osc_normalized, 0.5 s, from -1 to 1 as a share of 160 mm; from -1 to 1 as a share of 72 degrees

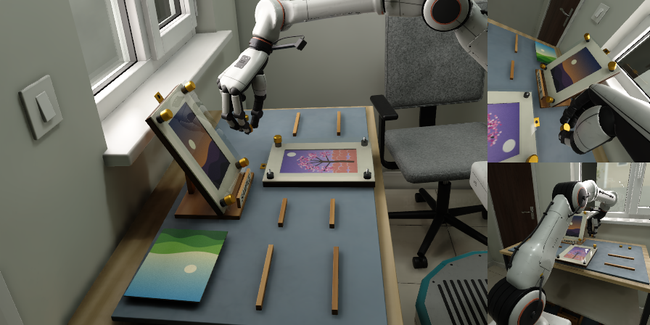R 785 -79 119, 1 -2 -100, 74 67 -1, 13, tips 22 48 177, 34 81 179, 9 83 178, -14 60 80, -31 59 73. Base. Camera 648 1109 632, 12 -88 -47, -99 -8 -10

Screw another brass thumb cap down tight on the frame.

[-0.233, 0.608, 0.003, -0.002, -0.002, 0.577, 1.00, 0.000, 0.000, 0.000, 0.000, 0.000, 0.000, 0.000, 0.000, 0.000, 0.000, 0.000, 0.000, 0.000, 0.000, 0.000, 0.000, 0.000, 0.000]
